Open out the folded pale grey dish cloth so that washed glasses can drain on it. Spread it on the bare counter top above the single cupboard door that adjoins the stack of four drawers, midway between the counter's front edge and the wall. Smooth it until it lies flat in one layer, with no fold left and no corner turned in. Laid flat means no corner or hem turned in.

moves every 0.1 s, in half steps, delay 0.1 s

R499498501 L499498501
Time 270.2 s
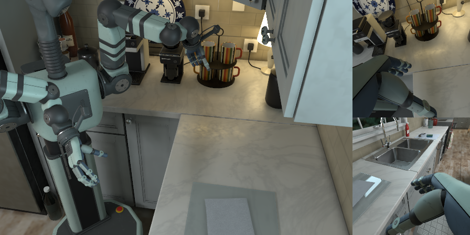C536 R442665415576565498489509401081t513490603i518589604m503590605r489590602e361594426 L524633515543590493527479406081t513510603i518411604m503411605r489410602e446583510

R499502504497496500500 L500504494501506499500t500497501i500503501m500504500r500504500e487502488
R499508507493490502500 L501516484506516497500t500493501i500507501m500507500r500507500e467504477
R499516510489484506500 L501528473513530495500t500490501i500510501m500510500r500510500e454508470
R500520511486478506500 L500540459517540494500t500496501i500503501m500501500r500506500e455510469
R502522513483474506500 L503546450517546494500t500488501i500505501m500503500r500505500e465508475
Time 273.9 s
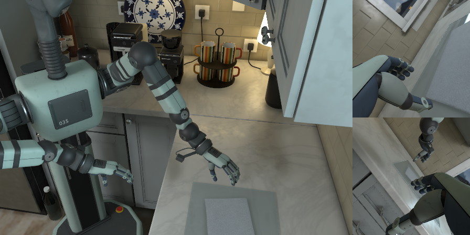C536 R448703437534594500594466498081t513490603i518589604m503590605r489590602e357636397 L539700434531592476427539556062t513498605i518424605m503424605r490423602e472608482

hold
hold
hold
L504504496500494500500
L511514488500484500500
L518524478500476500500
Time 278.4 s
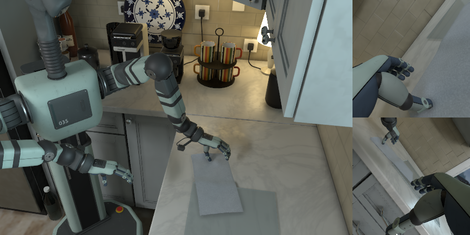C536 R447703438534594500594466498081t513490603i518589604m503590605r489590602e357636397 L542719486537592487413539530061t514497605i518424605m503424605r490423602e488618487

L531502604501504501500t497503500
L531502604501506501500
L530502605500508500500
L530504605500508500500
L528504601500506500500
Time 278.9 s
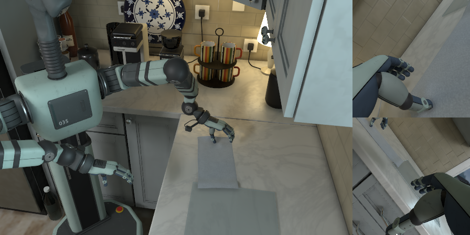C536 R448703438534594500594466498081t513490603i518589604m503590605r489590602e357636397 L549719510535593487413537533062t513498605i518424605m503424605r490423602e501629497

L521502577500506500500t497502499
L513502551
L506502522
L500502506
hold
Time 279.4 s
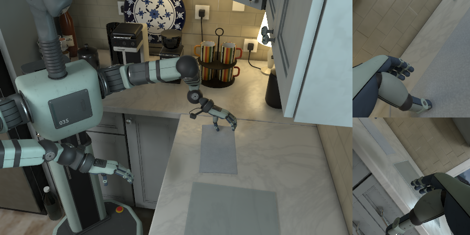C536 R448703438534594499594466498081t513490603i518589604m503590605r489590602e357636397 L554719528533593486414536536062t512498604i518424605m503424605r490423602e508635513

Lt499502500
L499502501
Lt500502500
hold
L496496499500500500500
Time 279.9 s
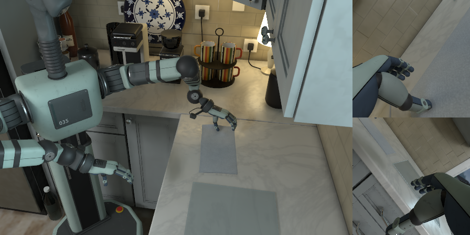C536 R448703438534594499594466498081t513490603i518589604m503590605r489590602e358636397 L554719528534593486414536536062t512498604i518424605m503424605r490423602e508635513

L490482488e490474493
L485474472502500504500t500501500e480454478
L473484455505492515500t501499500e461454430
L463498443508484524500e442466384
L460508435509480528500
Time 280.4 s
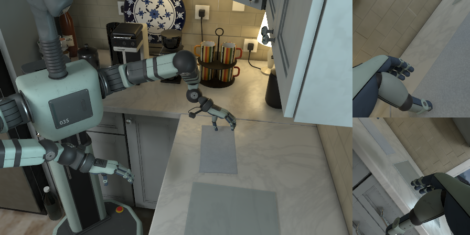C536 R448703438534594499594466498081t513490603i518589604m503590605r489590602e357636397 L550716521527596489410529532063t512499604i518424605m503424605r490423602e501626500

L461510436508478529500
L463510440508478529500t500499500
L465510447508478527500
L472506463506482520500
L482504478503490514500
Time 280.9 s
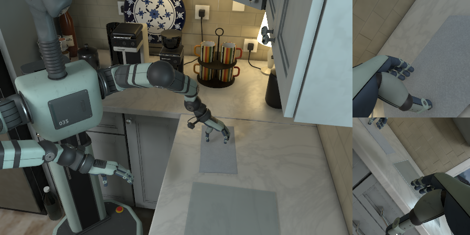C536 R448703438534594500594466498081t513490603i518589604m503590605r489590602e358635397 L540719505503600499401503515062t512498604i518424605m503424605r490423602e481624477

L491502489502496507500
hold
hold
hold
L499500501
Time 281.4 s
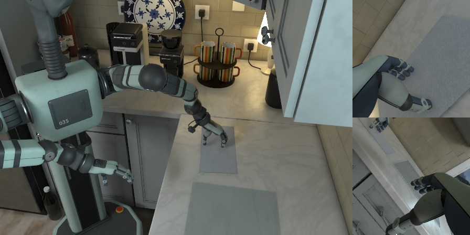C536 R448703438534594499594466498081t513490603i518589604m503590605r489590602e358635397 L539719503499600500401499512061t512498604i518424605m503424605r490423602e479624475

L494508503500498500500
L492516506500496500500
L493514504
L497508500
L497506500
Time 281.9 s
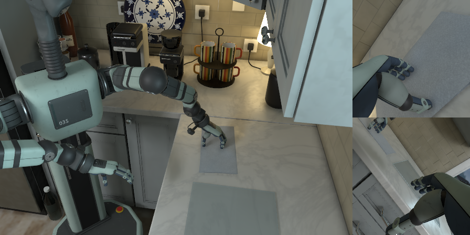C536 R448703438534594499594466498081t513490603i518589604m503590605r489590602e358635397 L538722504499600500401499510061t512498604i518424605m503424605r490423602e480626474

hold
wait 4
Lm500500501
L499504501500500500500t501499500i500501500m500501501
L499506501t500495500i500505500m500504500r500504500
Lt500494500i500506500m500505500r500505500
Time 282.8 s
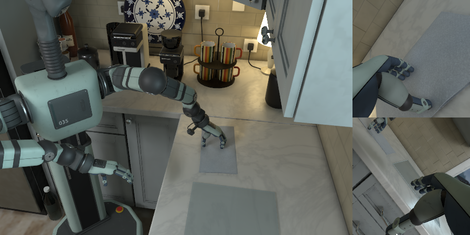C536 R447703438534594500594466498081t513490603i518589604m503590605r489590602e358636397 L538722504500600500401500510060t512497604i518425605m503424605r490424602e480626474

Lt500494500i500506500r500505500
Lt500494500i500506500m500505500r500505500
L497504503t501494500i500505500m500505500r500505500
Lt501494500i500505500m500505500r500505500
Lt500494500i500505500m500505500r500505500
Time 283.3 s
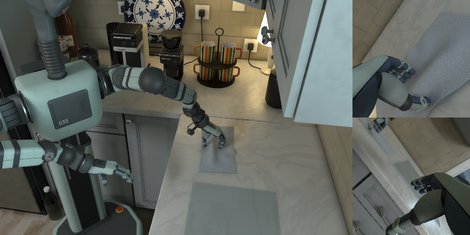C536 R448703438534594500594466498081t513490603i518589604m503590605r489590602e358636397 L538722504500600500401500510048t512492604i518432605m503431605r490432602e480626474

Lt500494500i500505500r500505500
L497506500i500505500m500504500r500505500
Li500505500m500504500r500505500
Lt501494500i500505500m500504500r500505500
L499504501m500504500r500505500
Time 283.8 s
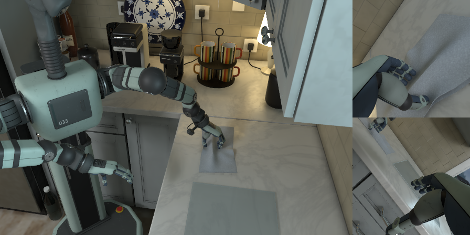C536 R447703438534594499594466498081t513490603i518589604m503590605r489590602e358635397 L538722503500600500400500510043t512491604i518435605m503436605r490440602e480626474

Li500505500m500504500r500505500
L497506503t500494500i500505500m500504500r500505500
Li500505500m500504501r500505500
Lt500494500i500506499m500504500r500505500
Li500501499m500505500r500505500
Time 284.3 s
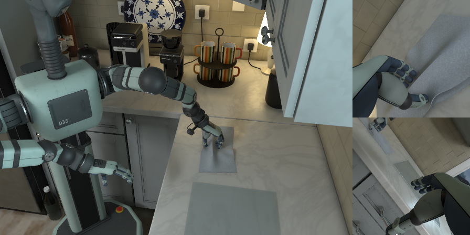C536 R447703438534594500594466498081t513490603i518589604m503590605r489590602e358636397 L538722503500600500400500510036t512488604i518437606m503442605r490447602e480626474

L499504501t500494500m500505500r500505500
Lt500494500i500499500m500505500r500505500
Lt501493500i500499500m500505500r500505500
L499506501t501498500m500505500r500505500
Lm500505500r500506500
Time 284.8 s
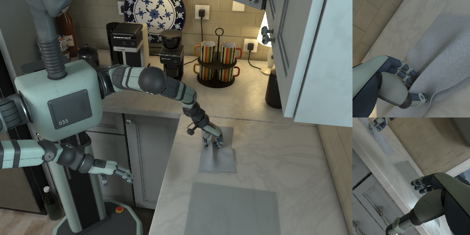C536 R447703438534594500594466498081t513490603i518589604m503590605r489590602e358636397 L538722503500600500400500510031t512486605i518437605m503448605r490454602e480626474

L499504501m500505500r500506500
Lm500505500r500506500
Lm500505500
L497506503m500506500
Lm500506500
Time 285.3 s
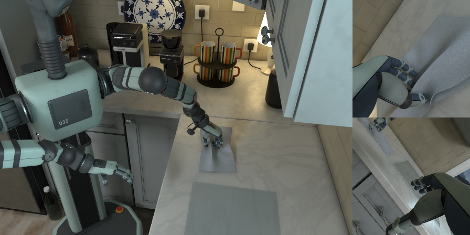C536 R448703438534594500594466498081t513490603i518589604m503590605r489590602e358635397 L538722503500600500401500510029t512488605i518437605m503455606r489462603e480626474

Lm500504500
Lt501490499i500502500m500502499r500490500
L496504502t501486498i500505500m500502498
Lt501484498i500506500m501503498r500493500
L499504501
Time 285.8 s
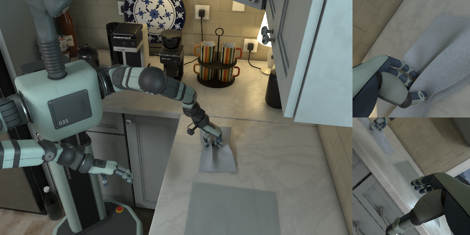C536 R447703438534594500594466498081t513490603i518589604m503590605r489590602e358635397 L538722503500600500401499510018t513480604i518440605m503459605r489454602e480626474

L500504503t500491498i500505499m500503499r500502500
L497506503t500494499i500505499m500503500r500503500
Li500505499m500503500
hold
Lt500495499i500504500m500503499r500502500
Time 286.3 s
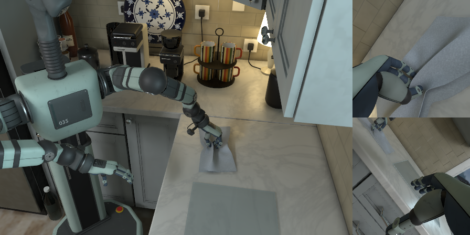C536 R447703438534594499594466498081t513490603i518589604m503590605r489590602e358635397 L538722503500600500401500510005t513472603i518445604m504462605r489456603e480626474

Li500503500
Lt500494499r500502500
Li500502499
Li500502499r500502500
Lt501494498i500502500
L500500503
L500496503
L500490503t500494498
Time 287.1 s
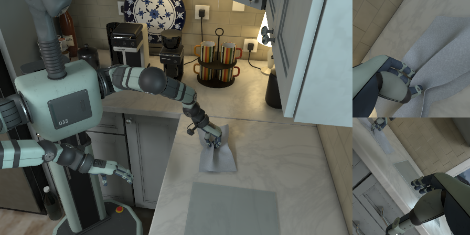C536 R447703438534594500594466498081t513490603i518589604m503590605r489590602e358636397 L538722503500600500401500510002t513471603i518449604m503462605r489460603e480626474

L500478503
L501468501t500495499r500501500
L504464501499500499500i500501500
L508464500498500496500
L510464498500500494500
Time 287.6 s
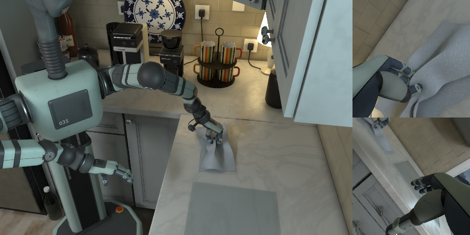C536 R448703438534594499594466498081t513490603i518589604m503590605r489590602e358635397 L539716504500600500400500510000t514468603i518450604m503462605r489460603e478621476

L513466498500500494500t499496499
L511470500498500496500
L508476500498502496500t499496499r500501500
L504484501i500501500
hold
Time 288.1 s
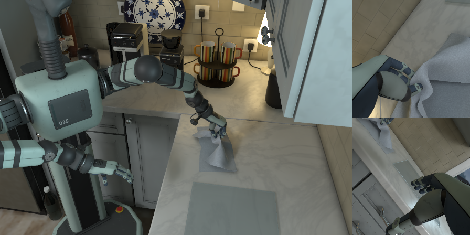C536 R448703438534594500594466498081t513490603i518589604m503590605r489590602e358635397 L542708503504600499401504510000t514467603i518451604m503461605r489461603e476616477

hold
Lt499496498
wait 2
Lt499496499
hold
Rt508504502i500503499m500501500
Rt534525500i501510495m500509498r500504499
